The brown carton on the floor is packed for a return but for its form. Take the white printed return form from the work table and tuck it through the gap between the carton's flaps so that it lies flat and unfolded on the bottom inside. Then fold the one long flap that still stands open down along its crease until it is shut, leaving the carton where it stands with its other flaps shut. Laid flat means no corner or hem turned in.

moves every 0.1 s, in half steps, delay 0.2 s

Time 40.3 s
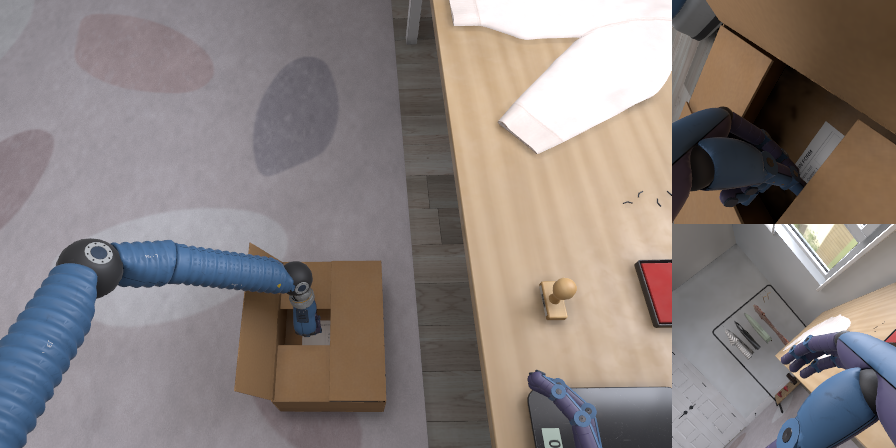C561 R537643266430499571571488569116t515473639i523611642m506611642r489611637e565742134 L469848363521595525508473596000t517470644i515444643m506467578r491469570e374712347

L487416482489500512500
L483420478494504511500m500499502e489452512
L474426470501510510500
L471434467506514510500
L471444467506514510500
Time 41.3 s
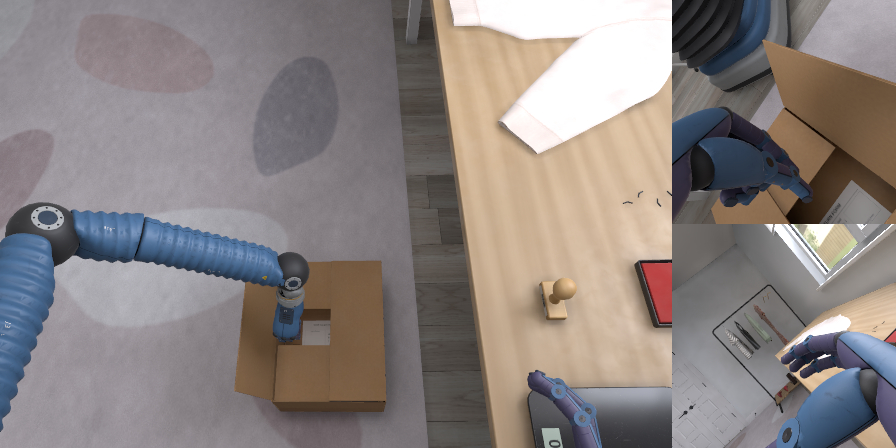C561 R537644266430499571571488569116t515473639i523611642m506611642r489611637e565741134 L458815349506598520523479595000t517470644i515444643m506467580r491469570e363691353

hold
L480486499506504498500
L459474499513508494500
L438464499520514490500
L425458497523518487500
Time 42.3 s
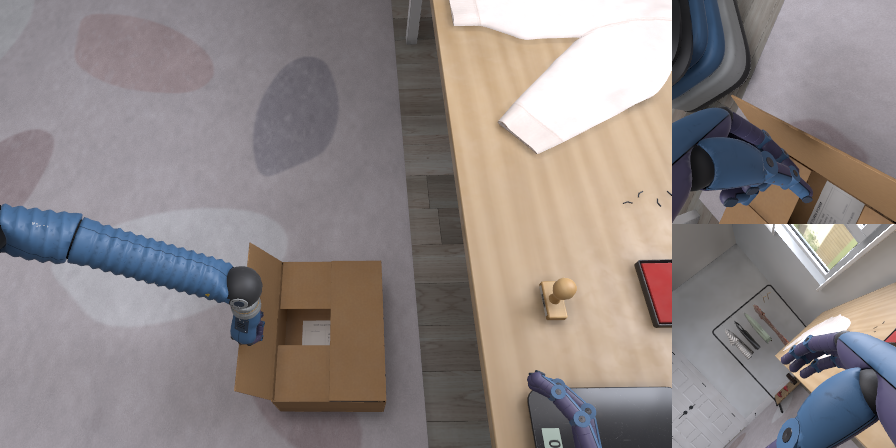C561 R537644266430499572571488569116t515473639i523611642m506611642r489611637e565742134 L436802349523588542536452580000t517470644i515444643m506467580r491469570e330679348

L428548494528520489500
L449566494525516489500
L476568494519512491500e493538493
L517552495e532538509
L553528496503502497500
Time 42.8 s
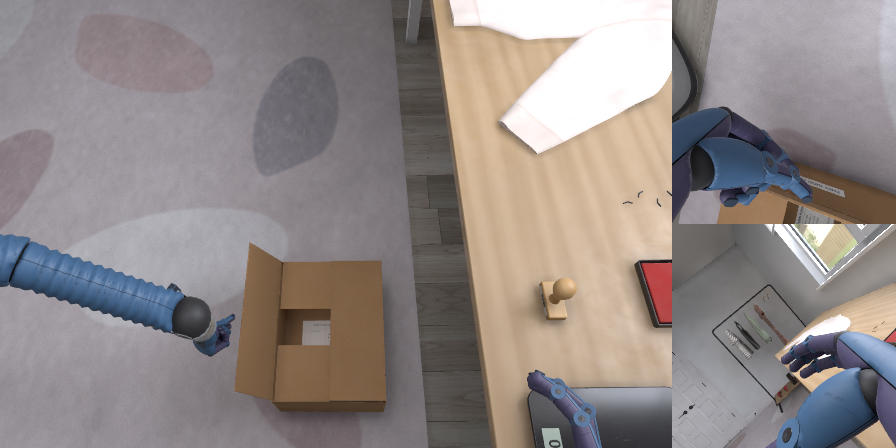C561 R537644266430499572571488569116t515473639i523611642m506611642r489611637e565742134 L420811348539573556541432560000t517470644i515444643m506467580r491469570e316684342

L574496499
L579470499
L585468500
L589482498m500499502e585506524
L592496499t498504499e595510523
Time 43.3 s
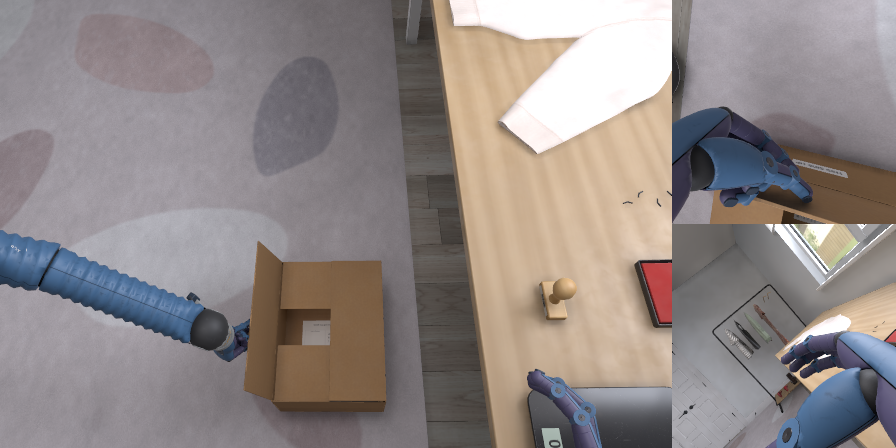C561 R537643266430499571571488569116t515473639i523611642m506611642r489611637e565741134 L436812348542571557541429557000t517470644i515444643m506467580r491469570e331689347

L589506498t497505499e595518517
L585524497t498504499e593528511
L581536498t498503499e593534506
L571548499t499503499e586538501
L560556498e580542496
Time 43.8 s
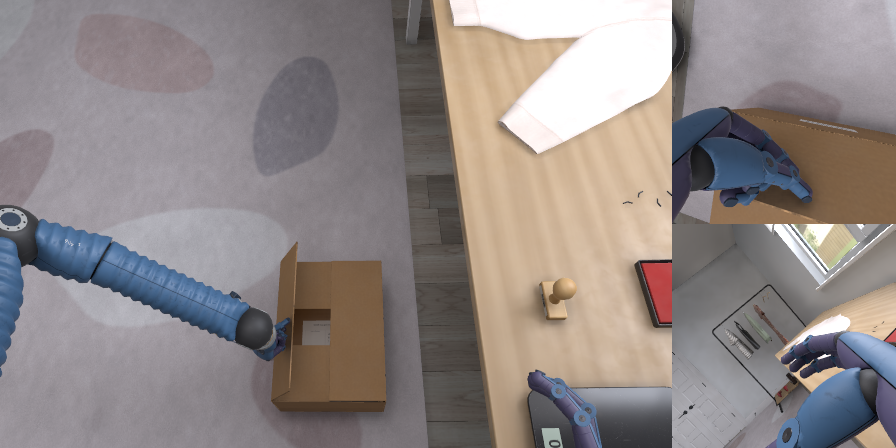C561 R537643266430499571571488569116t515473639i523611642m506611642r489611637e565741134 L460815347542571557541429558000t517470644i516444643m506466580r491469570e355694352

L545556500
L531552499
L520542498
L513530499
L506514500
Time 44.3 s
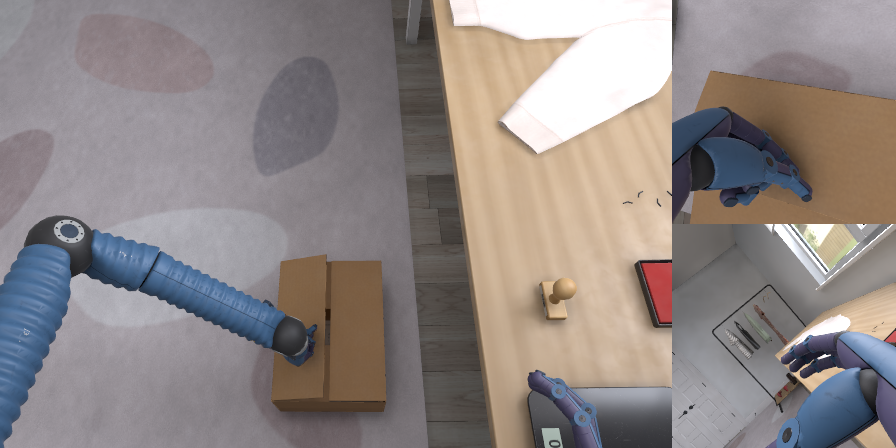C561 R537644266430499571571488569116t515473639i523611642m506611642r489611637e565741134 L473830347541571557541429558000t517469644i516444643m506466580r491469570e370703350

L500504500
hold
hold
hold
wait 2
L497498500
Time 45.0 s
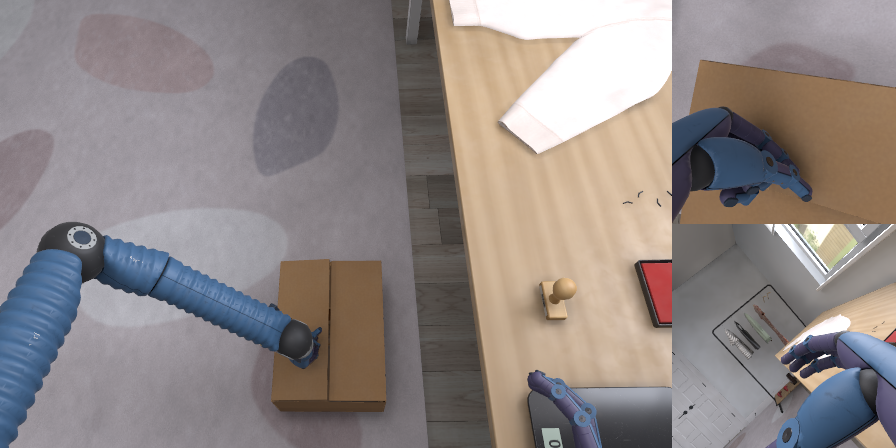C561 R537644266430499571571488569116t515473639i523611642m506611642r489611637e565741134 L474834347542571557541429557000t517469644i516444643m506466580r491469570e371705350

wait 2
L499496501
hold
L500498500
L500502500
L499504499
L499504499
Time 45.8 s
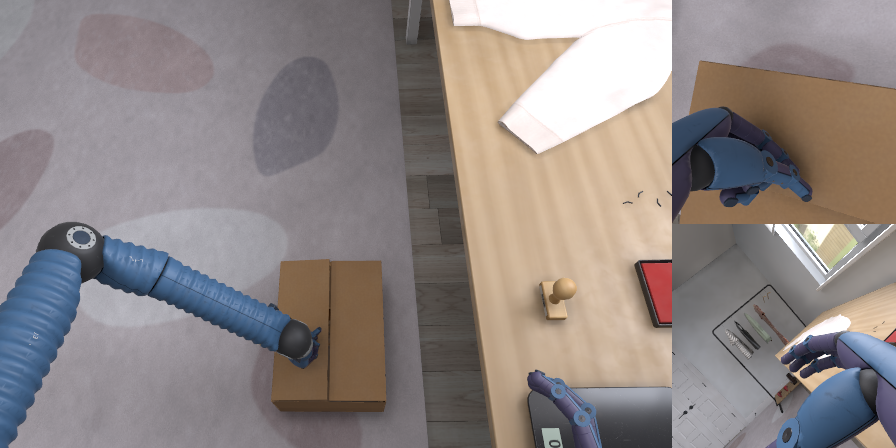C561 R537644266430499571571488569116t515473639i523611642m506611642r489611637e565741134 L474834347542571557541429558000t517469644i516444643m506466580r491469570e371705350

L500504500
L499502501
L499502501e511500501
L500502500
L501502499t498504500
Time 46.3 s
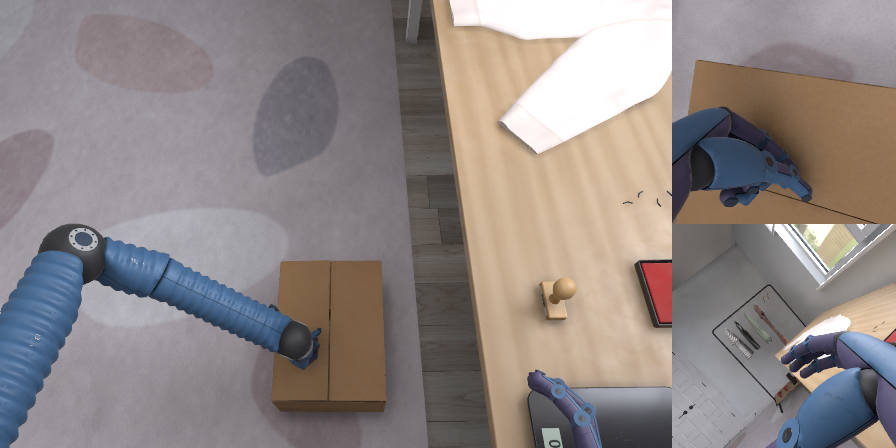C561 R537644266430499571571488569116t515473639i523611642m506611642r489611637e565742134 L474836347542571557541429558000t517469644i516444643m506466580r491469570e372706350

L500500500
L499502501
Lm500499501
L500502500i499499500
L500504500
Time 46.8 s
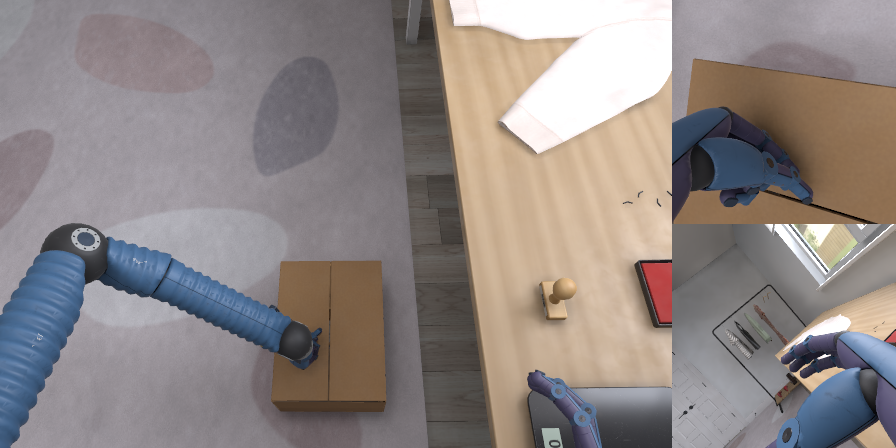C561 R537643266430499571571488569116t515473639i523611642m506611642r489611637e565742134 L474837347542571557541429558000t517471644i516446642m506466580r491469570e372706349

L500504500
L500496500t499502499i499496501
Li499495501
Li499495501
Li499495501
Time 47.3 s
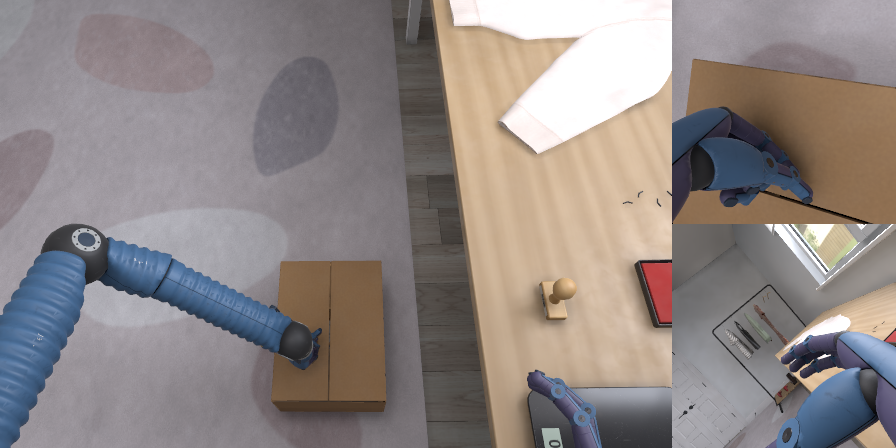C561 R537644266430499571571488569116t515473639i523611642m506611642r489611637e565742134 L474837347542571557542430558000t517469644i515446641m506466580r491469570e372706349

hold
Li499495502m500500501
L497488497
L493462493i499495502
L488434487t498505499
L479414473t498509499i500497499e467458511
L471410461t498512500i500495499e464454511
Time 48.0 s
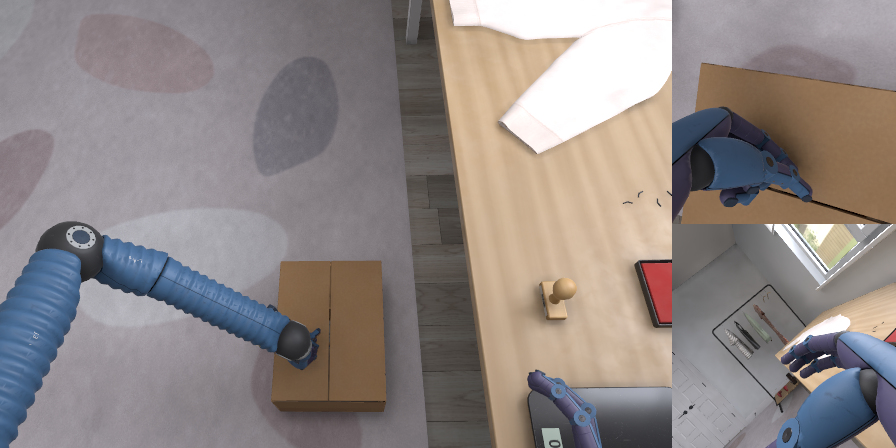C561 R537643266430499571571488569116t515473639i523611642m506611642r489611637e565742134 L473829346542571557541429557001t517469644i515441643m506466580r491469570e369703350

L467414457t498515499i500492499e461460508
L467422457t499515499i500491500e463468503
L471430461t499515498i500490500e470474502
L476442470t499515498i500490500e477478501
L482458476t499515498i500489500
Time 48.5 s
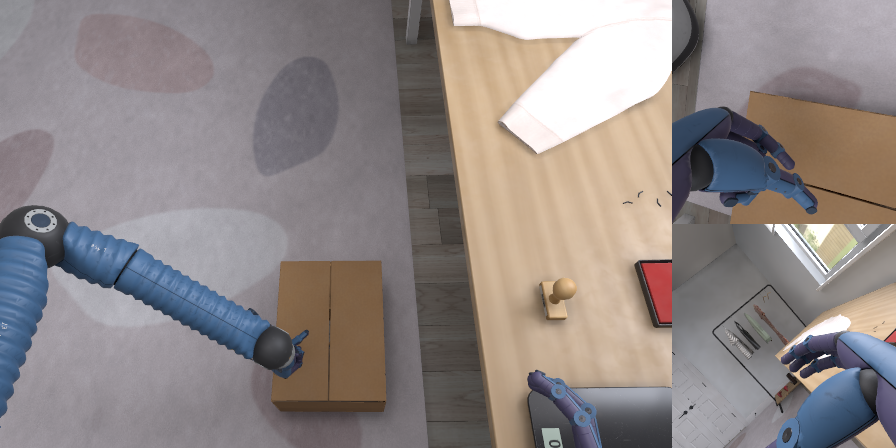C561 R537643266430499571571488569116t515473639i523611642m506611642r489611637e565742134 L466810336542571557541429557019t516482644i515431642m506467581r491469570e359694352

L488468484t499515497i500489500
L493484493t499514497i500490500
Lt499513497i500490500
Lt499512501i500490500m501500499
Lt500508501i500489500
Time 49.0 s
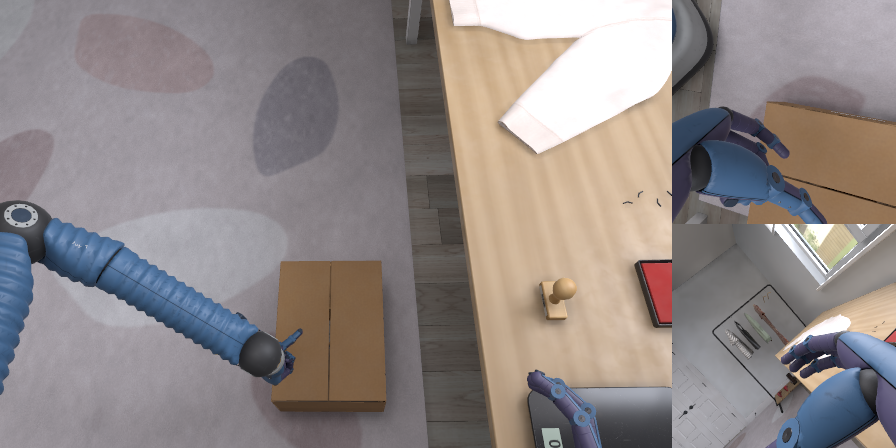C561 R537644266430499571571488569116t515473639i523611642m506611642r489611637e565742134 L462802331542571557541429558050t516503642i515411642m506466581r491469570e354690352

L499498499t500513499i501489500
Lt500511497i501492499
Li500496500
hold
hold
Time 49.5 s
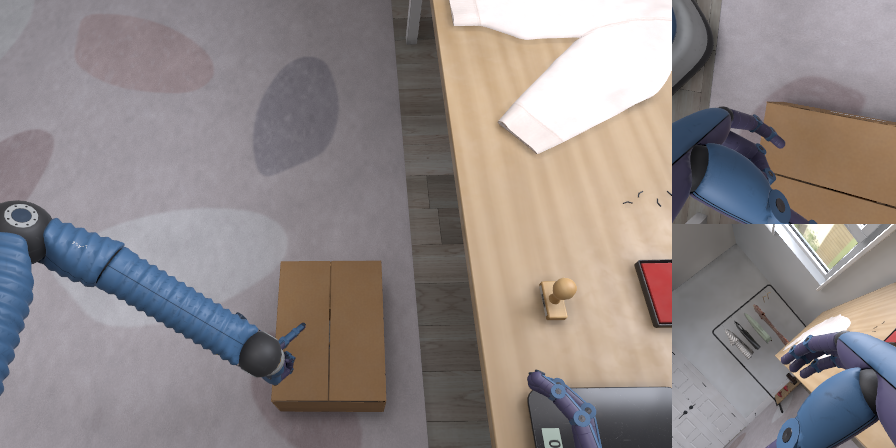C561 R537644266430499571571488569116t515473639i523611642m506611642r489611637e565742134 L462802331542571557541429558073t515520641i515397642m507466580r491469570e354690352

hold
hold
hold
hold
hold
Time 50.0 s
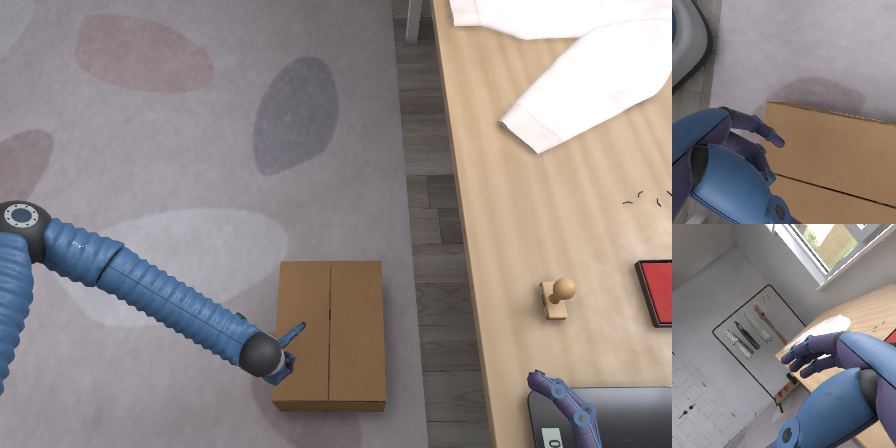C561 R537644266430499571571488569116t515473639i523611642m506611642r489611637e565742134 L462802331542571557541429557074t515521641i515396643m507466580r491469570e354690352

hold
hold
hold
hold
hold
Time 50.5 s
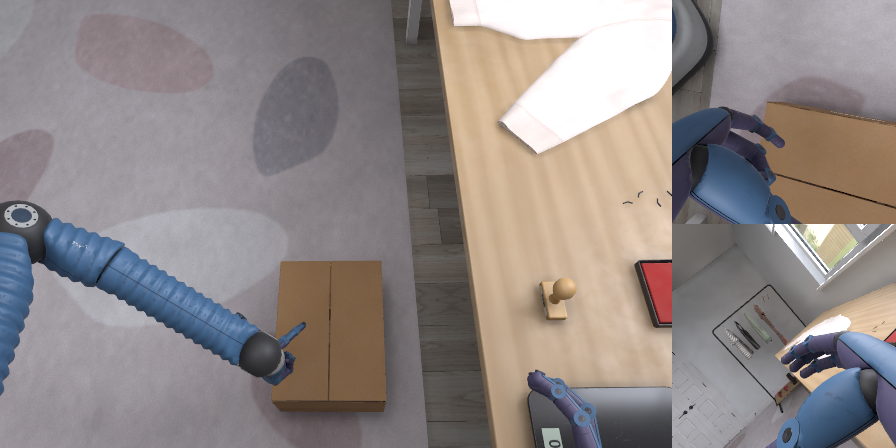C561 R537644266430499571571488569116t515473639i523611642m506611642r489611637e565742134 L462802331542571557541429558075t515521641i515396643m507466580r491469570e354690352

done
